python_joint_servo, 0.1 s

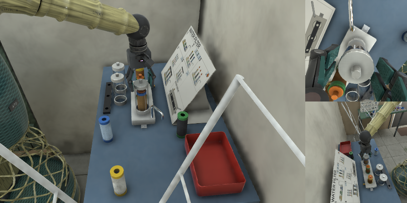R joints 143 3 38 92 -27 -62 110, 735 64 179, 0 1 -100, -92 -39 0, 70. Torso joints 440. Camera 870 -714 721, -9 77 -63, 100 9 -3
arm.servo_j([2.496, 0.060, 0.659, 1.597, -0.470, -1.079, 1.928])
arm.gripper.move(0.070)
torso.move(0.440)

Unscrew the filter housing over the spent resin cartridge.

arm.servo_j([2.551, -0.024, 0.553, 1.593, -0.315, -1.048, 2.310])
